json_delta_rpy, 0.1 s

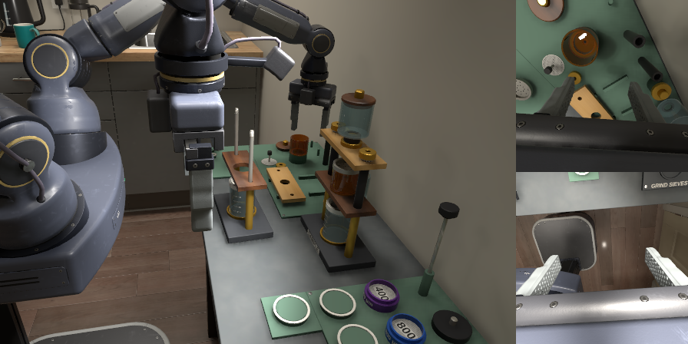R 303 -321 272, 0 0 -100, 0 -100 0, 110. L 639 203 120, 0 0 -100, 77 -64 0, 69. Base. Camera 276 -711 503, 22 86 -47, 97 -22 4

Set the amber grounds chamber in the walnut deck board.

{"right": {"position": {"x": 0.0, "y": 0.4, "z": 0.1}}, "left": {"position": {"x": -1.3, "y": 15.5, "z": -2.5}, "rotation": {"roll": 0.0, "pitch": 0.0, "yaw": -1.4}}}
